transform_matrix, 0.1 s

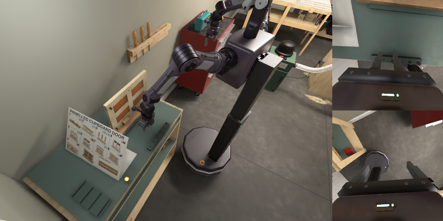R 430 -275 330, 0 0 -100, 0 -100 0, 110. L 241 611 133, 7 2 -100, 25 -97 0, 30. Base. Camera -257 997 1050, 43 -48 -76, -71 -70 5
right matrix: 1.000 0.000 -0.002 0.430 0.000 -1.000 -0.001 -0.275 -0.002 0.001 -1.000 0.330; gripper: 0.110
left matrix: 0.966 0.252 0.065 0.241 0.251 -0.968 0.020 0.611 0.068 -0.003 -0.998 0.133; gripper: 0.030
base: 0.000 0.000 0.000

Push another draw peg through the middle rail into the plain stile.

right matrix: 1.000 0.000 -0.002 0.430 0.000 -1.000 0.001 -0.276 -0.002 -0.001 -1.000 0.330
left matrix: 0.964 0.251 -0.091 0.221 0.250 -0.968 -0.021 0.594 -0.093 -0.002 -0.996 0.123
